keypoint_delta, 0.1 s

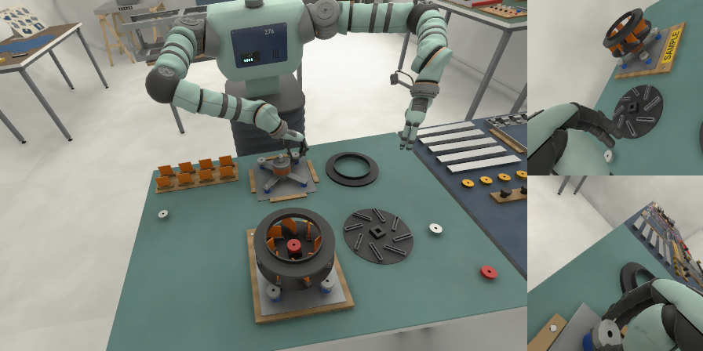R 49 602 759, 0 100 0, 100 0 6, 20, tips 7 22 104, 20 54 106, 5 56 105. L 342 472 618, 0 100 1, 39 0 92, 48, tips 12 -9 104, 20 -69 105, 5 -69 106. Base. Camera 644, -7 67 74, 99 10 0

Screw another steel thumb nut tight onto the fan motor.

R500500500513499500484500498t513533486i497481493m499484494 L500500500502499505499499496t500500500i500500500m500500500 B500500500
